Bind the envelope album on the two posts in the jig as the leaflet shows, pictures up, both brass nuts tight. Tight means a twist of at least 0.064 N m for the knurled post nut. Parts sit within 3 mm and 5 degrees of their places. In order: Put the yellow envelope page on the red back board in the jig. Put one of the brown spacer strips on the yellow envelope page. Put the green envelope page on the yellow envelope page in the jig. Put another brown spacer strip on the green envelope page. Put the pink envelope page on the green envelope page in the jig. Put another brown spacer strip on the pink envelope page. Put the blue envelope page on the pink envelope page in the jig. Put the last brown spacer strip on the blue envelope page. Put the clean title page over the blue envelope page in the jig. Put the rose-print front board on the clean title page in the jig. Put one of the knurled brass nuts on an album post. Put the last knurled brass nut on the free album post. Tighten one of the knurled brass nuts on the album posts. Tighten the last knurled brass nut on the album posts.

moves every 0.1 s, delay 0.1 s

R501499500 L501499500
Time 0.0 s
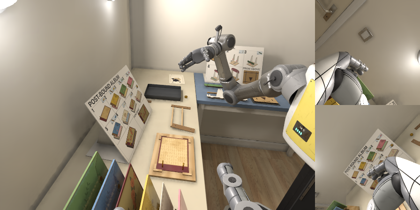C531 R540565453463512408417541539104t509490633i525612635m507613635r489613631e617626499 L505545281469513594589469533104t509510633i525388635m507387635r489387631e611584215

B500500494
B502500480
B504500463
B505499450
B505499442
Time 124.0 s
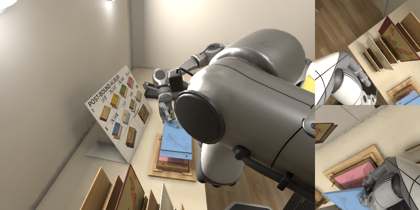C531 R516623421526510404507599512002t517541634i526559635m506560635r489546561e578570504 L524571322509565576508424564010t515469634i517431635m507453580r489457571e576527234

hold
R500504500
R499510501
R499513501
R499512501
R499512501
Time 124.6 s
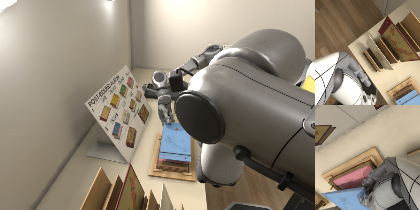C531 R515626421526510404507599512002t517541634i526559635m506560635r489546561e578573503 L524571322509565576508424564010t515469634i517431635m507453580r489457571e576527234

R499510501
R500507500
R501504500
R500502500
R499501500
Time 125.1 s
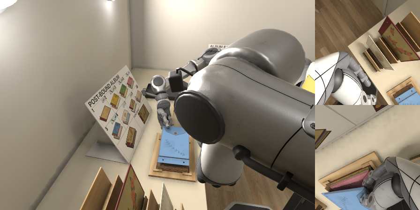C531 R514632422526510404507599512002t517541634i526559635m506560635r489546561e577576502 L524571322509565576508424564010t515469634i517431635m507453580r489457571e576527234

R501500500
R503500500
R503500500
R503500500
R502501500
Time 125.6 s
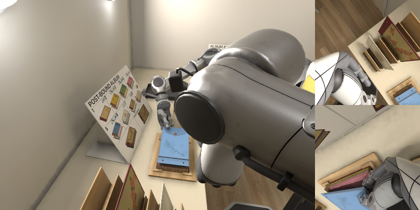C531 R514633421526510404507599512002t517541634i526559635m506560635r489546561e577576502 L524571322509565576508424564010t515469634i517431635m507453580r489457571e576527234

R500502501
R499503501
R500503500e496500497
R501503500
R501502500
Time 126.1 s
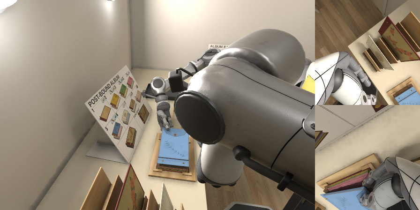C531 R514635422526510404507599512002t517541634i526559635m506560635r489546561e576577501 L524571322509565576508424564010t515469634i517431635m507453580r489457571e576527234

hold
hold
hold
R502499500504500499500
R501500500507500499500
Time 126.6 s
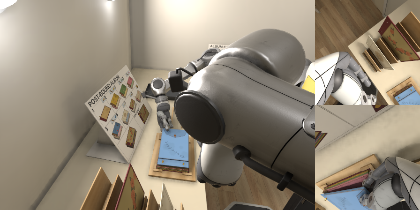C531 R514636422526510404507599513002t517541634i526559635m506560635r489546561e576577501 L524571322509565576508424564010t515469634i517431635m507453580r489457571e576527234

R500499499509500499500
R501499499510500499500
R501499499510500499500
R501499499510500499500
R501500499510500499500
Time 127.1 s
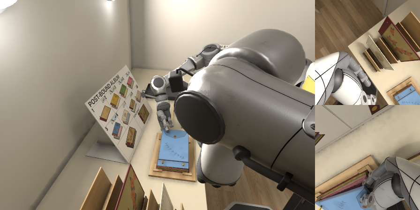C531 R514637421526526407510595530002t517542634i526559635m507561636r489546561e573570499 L524571322509565576508424564010t515469634i517431635m507453580r489457571e576527234

R501500499510500499500t501508498i499495499
R501500499510500498500t500502499i499498499m500498499
R501498498510500498500t500499500i500500499m500499500
R501498497511499499500i500501500m500500499
R500498496512499499500t500499500i500501500m500501500
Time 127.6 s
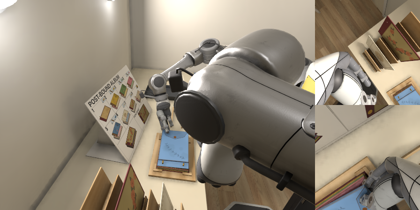C531 R514637421527543414512587547004t517540634i526559635m507562636r489546561e569564496 L524571322509565576508424564010t515469634i517431635m507453580r489457571e576527234

R500497495512500498500i500502500m500501499
R500497495512500498500t500497500i500503500m500502500
R500497496512500499500t499493500i500508500m500505499r500499503e486484482
R501497498511500499500t498490500i500508500m500507499r500499506
R502498504t499494500m500505499r500499506
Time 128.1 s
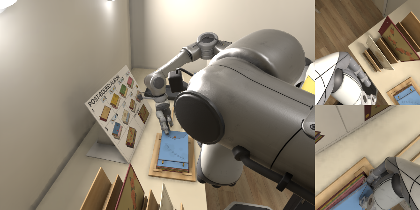C531 R514637419528560425514575565015t516535634i526565635m507567636r489545562e563555488 L524571322509565576508424564010t515469634i517431635m507453580r489457571e576528234

R503500510t500498500m500502500r500499506
R503503513m500499500r500499505
R502502513i499500500
R502491513501500500500r500499502
R503477512i500502501
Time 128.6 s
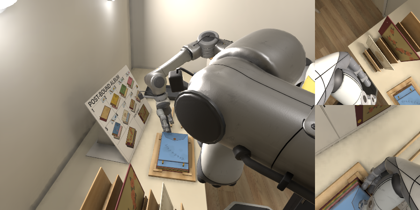C531 R515638425528562427515572567022t515531634i526569635m507570635r489544571e564554489 L524571322509565576508424564010t515469634i517431635m507453580r489457571e576528234

R503463510
R503455509
R502461505
R501473502e501487498
R500486500
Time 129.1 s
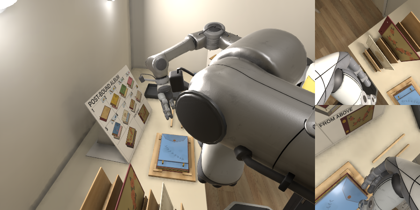C531 R515619429528563428514572568023t515531634i526570636m507570635r489543571e569544493 L524571322509565576508424564010t515469634i517431635m507453580r489457571e576528234

hold
hold
hold
hold
B502494500
B506484500
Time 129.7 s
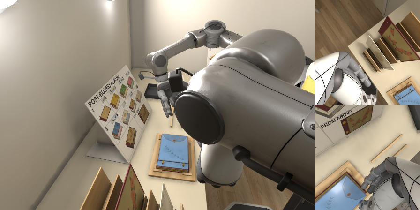C531 R515617429528563427514572568023t515531634i526570636m507570635r489543571e569542492 L524571322509565576508424564010t515469634i517431635m507453580r489457571e576527234

B511472500
B515462500
B518454500
B521447500
B522443500
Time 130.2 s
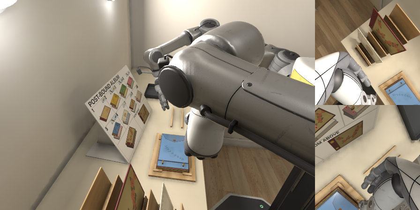C531 R511617447528563427515572568023t515531634i526570636m507570635r489543571e565542510 L520571340510565576508424564010t515469634i517431635m507453580r489457571e572527252

B523441500
B523441500
B522443500
B520449500
B517456500
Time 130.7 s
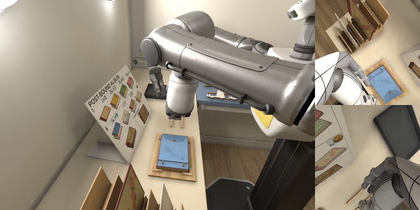C531 R503617480528563427514572568023t515531634i526570636m507570635r489543571e557542543 L512571373509565576508424564010t515469634i517431635m507453580r489457571e565527285

B513465500
B509475501
B505487500
hold
hold
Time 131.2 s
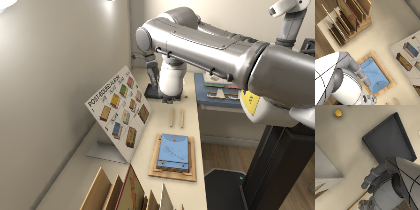C531 R500617498528562427514572568023t515531634i526570636m507570635r489543571e554542560 L509571391509565575508424565010t515469634i517431635m507453580r489457571e561527302

hold
hold
hold
hold
hold
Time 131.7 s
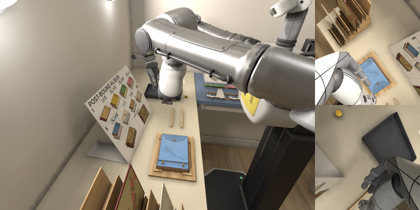C531 R500617497528563427514572568023t515531634i526570636m507570635r489543571e554542560 L508571390509565576508424564010t515469634i517431635m507453580r489457571e561527302

hold
Rt500499500i500502500m500499500
Rt498491502i498512502m499493496
Rt496476502i497527502m499480475
Rt494466500i494534500m499478457
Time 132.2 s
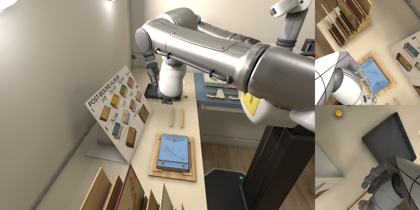C531 R500617497528563427514572568026t515529635i525574636m507568634r489543571e554542560 L508571390509565576508424564010t515469634i517431635m507453580r489457571e561527302

Rt495468497i494529496m502487455
Ri494516496m501497475
Rm500499491
Rm500501495
Rm500501496
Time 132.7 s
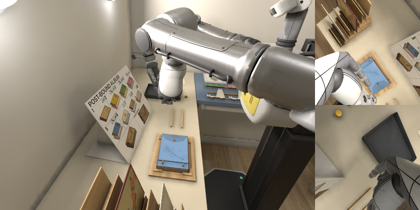C531 R500617497528563427514572568072t509490633i517612634m507546584r489543571e554542560 L508571390509565576508424564010t515469634i517431635m507453580r489457571e561527302

hold
R501499501t500503501i499495501
R497499506501497503500t501507501i499491501
R491500512502493506500t502509501i500488501
R487500517504490509500t501510500i500489500
